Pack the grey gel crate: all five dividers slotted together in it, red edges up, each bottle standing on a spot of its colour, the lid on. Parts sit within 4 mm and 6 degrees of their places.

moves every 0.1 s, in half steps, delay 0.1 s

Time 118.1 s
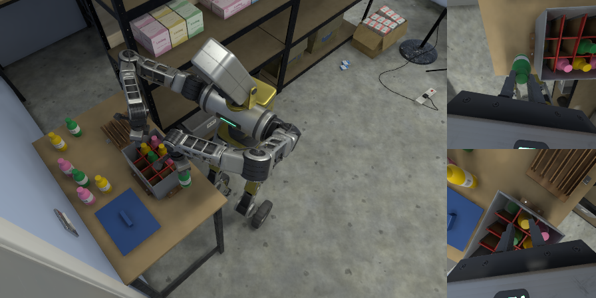C558 R399779435479598500499499600030e395730505 L453766396500600500457500590025e518703366

R447496452500464500500 L485446532e486480529
R451500455500466500510 L483454538
R453502459500466500500 L480468546
R455502460498464501504 L478484549
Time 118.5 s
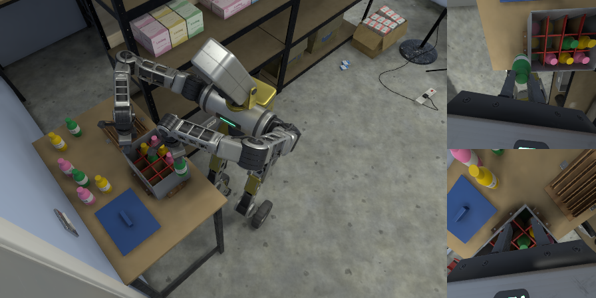C558 R388779425480598495472499596040e393728499 L449756405500600500457500590025e514699373

R458504461498464501500 L477496547
R458506461498464501503 L481500543
R458508461500464500500 L486502534
R458510461500464500500 L487506524
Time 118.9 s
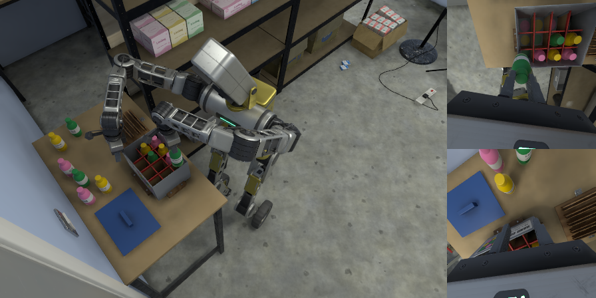C558 R379780417482598490450500587047e392728494 L445755413500600500457500591025e508699379

R455512460498464501500 L493504513
R454512458498466501500e497496462
R453514454501466502500e498494456
R450514453499468503500
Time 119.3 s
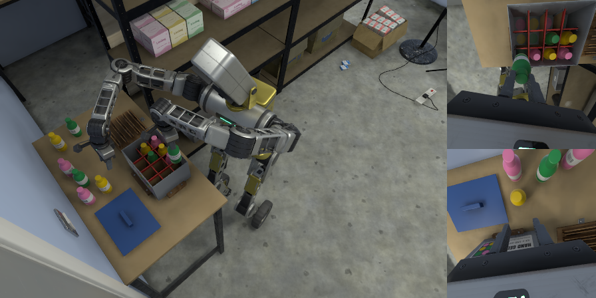C558 R369783408486598486429500571047e391727485 L444756416500600500457500590025e507700380

R456518461498474501500
R468516471500482500500
R483508484 L501500502
hold
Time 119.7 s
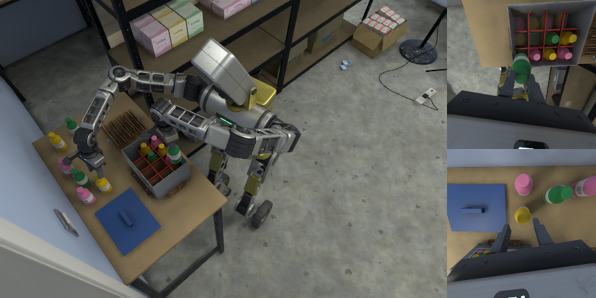C558 R361786400488598483418500557047e391729477 L444756416500600500457500590025e507700380

R501500502498500501500
hold
R500500500500500500500
hold
